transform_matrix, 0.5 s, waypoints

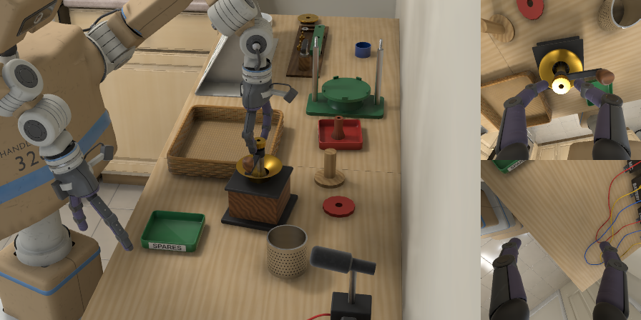R 349 -150 200, 27 11 -96, 94 -26 24, 126, tips 0 -74 146, 0 74 147. L 419 274 185, 0 -1 -100, 11 -99 1, 41, tips 0 29 146, 0 -28 146. Base. Camera 1130 -925 1025, -45 71 -54, 86 52 -3
right matrix: 0.221 0.937 0.271 0.349 0.960 -0.257 0.107 -0.150 0.170 0.236 -0.957 0.200; gripper: 0.126; thumb: 0.000 -0.074 0.146; index: 0.000 0.074 0.147
left matrix: 0.994 0.110 0.001 0.419 0.110 -0.994 -0.007 0.274 0.001 0.007 -1.000 0.185; gripper: 0.041; thumb: 0.000 0.029 0.146; index: 0.000 -0.028 0.146
base: 0.000 0.000 0.000

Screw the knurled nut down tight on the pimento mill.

right matrix: 0.221 0.938 0.267 0.349 0.959 -0.258 0.113 -0.150 0.175 0.231 -0.957 0.200
left matrix: 0.317 0.948 0.005 0.420 0.948 -0.317 -0.003 0.273 -0.001 0.005 -1.000 0.185; index: 0.000 -0.029 0.146
base: 0.000 0.000 -0.001
